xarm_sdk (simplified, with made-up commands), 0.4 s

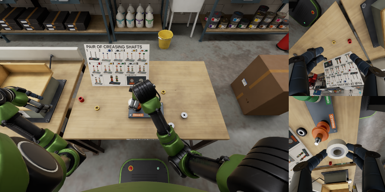R 447 64 231, 1 30 -95, -100 9 2, 43, tips 0 -30 145, 12 30 146, -12 29 146. L 399 490 309, 27 -25 -93, 67 74 -1, 67, tips 0 43 146, 12 -42 147, -12 -41 146. Base. Head 0 58. Camera 101 2 857, 52 0 -85, 0 -100 0
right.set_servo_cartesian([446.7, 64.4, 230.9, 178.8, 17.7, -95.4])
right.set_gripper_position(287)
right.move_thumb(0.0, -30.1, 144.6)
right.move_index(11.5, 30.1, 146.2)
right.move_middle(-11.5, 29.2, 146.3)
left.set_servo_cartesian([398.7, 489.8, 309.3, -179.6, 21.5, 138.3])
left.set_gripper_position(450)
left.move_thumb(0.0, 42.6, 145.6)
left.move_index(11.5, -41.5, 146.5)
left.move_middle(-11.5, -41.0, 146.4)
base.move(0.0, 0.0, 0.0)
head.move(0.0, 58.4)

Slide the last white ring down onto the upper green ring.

right.set_servo_cartesian([483.0, -40.4, 244.4, 178.8, 17.4, -95.4])
right.set_gripper_position(188)
right.move_thumb(0.0, -10.5, 138.2)
right.move_index(11.5, 12.3, 142.0)
right.move_middle(-11.5, 13.2, 142.4)
left.set_servo_cartesian([398.7, 489.6, 309.4, -179.5, 21.5, 138.3])
left.set_gripper_position(452)
left.move_thumb(0.0, 42.9, 145.6)
left.move_index(11.5, -42.0, 147.0)
left.move_middle(-11.5, -41.3, 146.4)
base.move(0.0, -0.1, 0.0)
